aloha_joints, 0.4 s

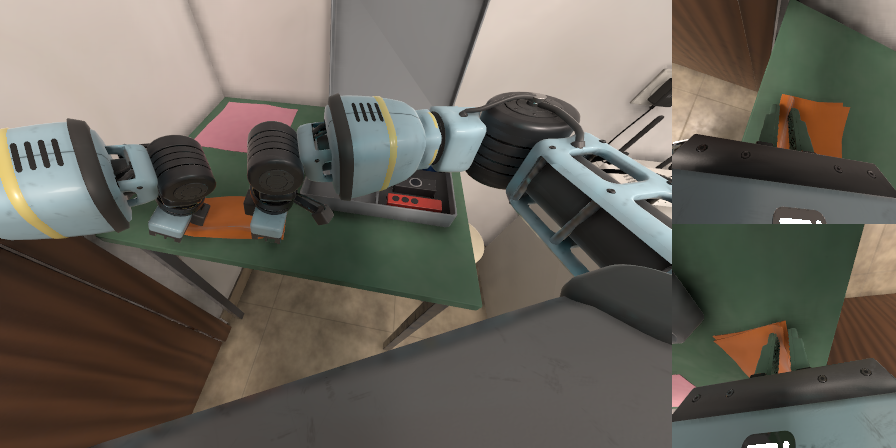R joints 119 15 -91 99 77 -75 15, 503 36 16, 16 21 -96, -94 34 -8, 14. L joints 130 28 -110 100 70 -96 -37, 564 224 16, 23 49 -84, 94 -34 6, 14. Torso joints 304. Base. Camera 215 -19 414, 56 -15 -81, -26 -96 0
[2.274, 0.497, -1.925, 1.737, 1.221, -1.676, -0.644, 0.13, 2.072, 0.265, -1.595, 1.727, 1.344, -1.308, 0.257, 0.13, 0.304, 0.000, 0.000, 0.000]

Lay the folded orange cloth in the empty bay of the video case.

[2.266, 0.480, -1.925, 1.703, 1.216, -1.666, -0.662, 0.04, 2.065, 0.268, -1.596, 1.707, 1.343, -1.299, 0.232, 0.05, 0.304, 0.000, 0.000, 0.000]
